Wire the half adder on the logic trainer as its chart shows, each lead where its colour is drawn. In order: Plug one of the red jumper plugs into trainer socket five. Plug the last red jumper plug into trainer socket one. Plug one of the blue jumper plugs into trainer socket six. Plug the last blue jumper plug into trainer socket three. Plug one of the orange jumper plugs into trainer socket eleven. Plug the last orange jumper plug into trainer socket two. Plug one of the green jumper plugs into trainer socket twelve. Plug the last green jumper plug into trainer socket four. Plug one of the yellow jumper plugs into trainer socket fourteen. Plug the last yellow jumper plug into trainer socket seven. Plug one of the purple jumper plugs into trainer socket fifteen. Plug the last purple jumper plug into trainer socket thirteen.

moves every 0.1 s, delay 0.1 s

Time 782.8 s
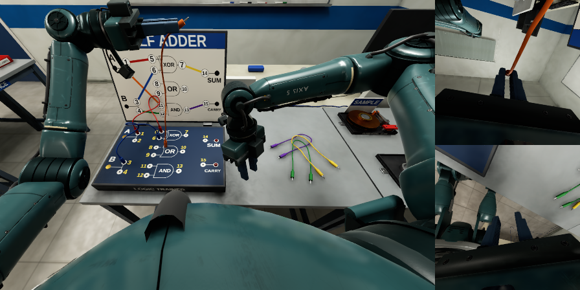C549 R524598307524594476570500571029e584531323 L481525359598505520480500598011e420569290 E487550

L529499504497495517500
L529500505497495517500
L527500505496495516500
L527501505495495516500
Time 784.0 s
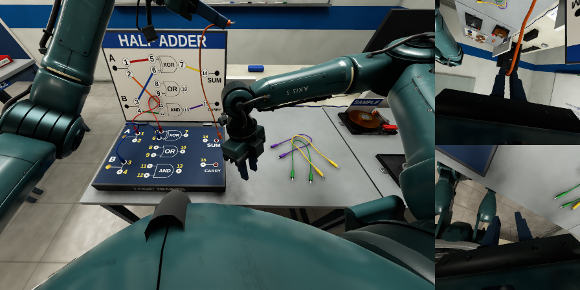C549 R524598307524594476570500571029e584531323 L503525363583548529467500594011e428547299 E487550

hold
hold
hold
hold
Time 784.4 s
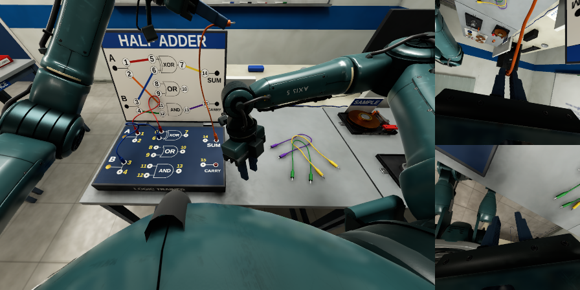C549 R524598307524594476570500571029e584531323 L503525363583548529467500594011e428547299 E487550

hold
hold
hold
hold
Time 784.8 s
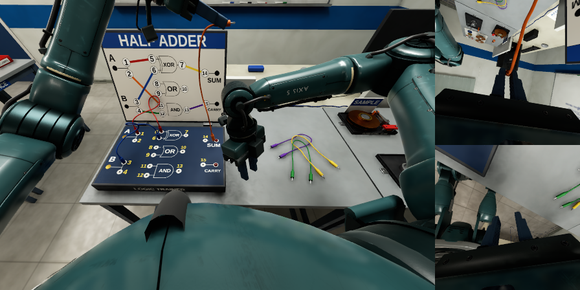C549 R524598307524594476570500571029e584531323 L503525363583548529467500594011e428547299 E487550

hold
hold
L495503503
L490508506
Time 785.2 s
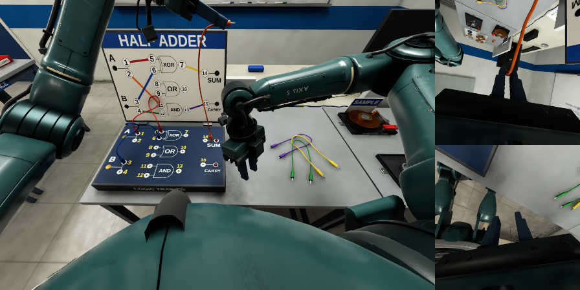C549 R524598307524594476570500571029e584531323 L501526364583548529467500594011e428547299 E487550

L487513508499501501500
L486518507499501502500
L486526503499502504500
L488532499499503505500
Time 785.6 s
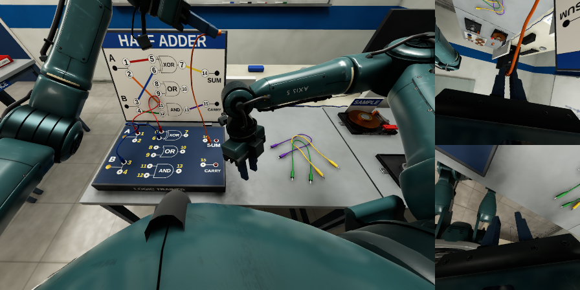C549 R524598307524594476570500571029e584531323 L495535366581552526469500595011e425551297 E487550

L489533496498504506500
L489534494498505508500
L486534491498507511500
L481534489497509514500
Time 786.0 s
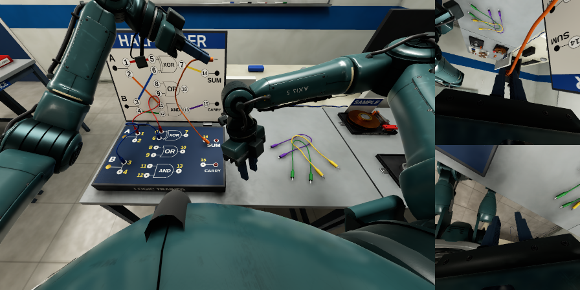C549 R524598307524594476570500571029e584531323 L491548363577561519476500597011e422555296 E487550

L475533485497512518500
L470532480497514521500
L467530478498515522500
L465529477500515523500e483493495
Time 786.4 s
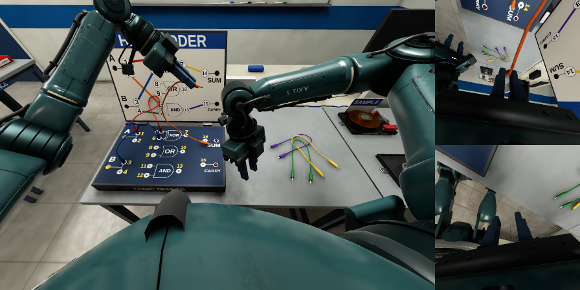C549 R524598307524594476570500571029e584531323 L478563354558582502497500600011e418554295 E487550

L464528477501515523500e477488493
L463528476502515523500e471483490
L464529476503515522500e470482488
L465530477504515522500e473485487
